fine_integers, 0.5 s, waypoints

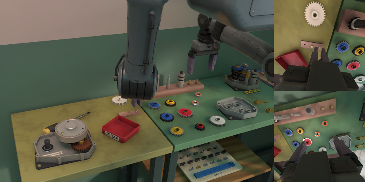R 429 -221 156, 0 0 -100, 0 -100 0, 94. L 430 62 49, 0 0 -100, 0 -100 0, 14. Base. Camera -480 511 682, 78 -38 -50, -41 -91 5
42858,-22095,15613,-31414,1,3,9400,43027,6231,4864,-31411,40,-65,1355,0,0,0

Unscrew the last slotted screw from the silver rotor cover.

42843,-22067,15695,-31415,0,1,9400,39148,15642,8173,-29850,9962,18,1355,-5,52,2
